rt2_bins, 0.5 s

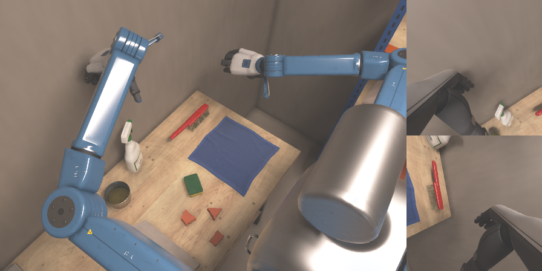R 672 -646 304, 26 -59 -76, 92 38 3, 136, tips 21 -16 175, 30 149 177, 6 149 178, -18 150 173, -40 147 146. L 829 -98 561, 0 0 -100, -100 0 0, 136, tips 21 16 175, 30 -149 177, 6 -149 178, -18 -150 173, -40 -147 146. Camera 123 358 1401, 35 -46 -82, -79 -62 1

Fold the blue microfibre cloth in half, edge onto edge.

0 115 131 101 151 148 110 0 128 128 128 128 128 128 128 128 128 128 128 128 128 128 128 128 128 128 128 128 128 0 128 128 128 128 128 128 128 128 128 128 128 128 128 128 128
